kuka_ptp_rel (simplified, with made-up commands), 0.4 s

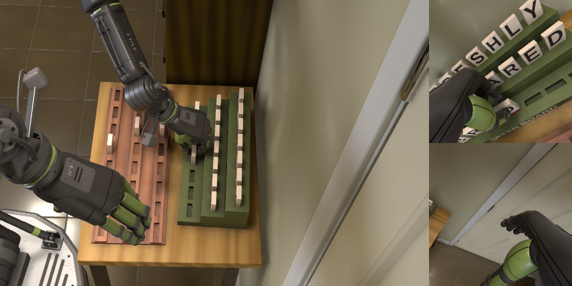R joints 106 46 -73 116 78 -98 67, 454 -157 489, 0 0 -100, 100 0 0, 96, tips 15 -12 123, 21 106 124, 4 106 125, -13 107 122, -28 104 102. L joints 65 44 -103 89 23 -47 87, 540 237 59, 4 1 -100, -99 -9 -4, 0, tips 16 -36 124, 16 -57 125, 6 -45 62, -10 -42 56, -22 -42 51. Torso joints 450. Base. Camera 614 -509 1235, -2 55 -83, 99 13 6

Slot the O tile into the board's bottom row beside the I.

L: PTP_REL {A1 -0.88, A2 -0.65, A3 0.11, A4 -1.33, A5 -0.71, A6 0.70, A7 0.37}
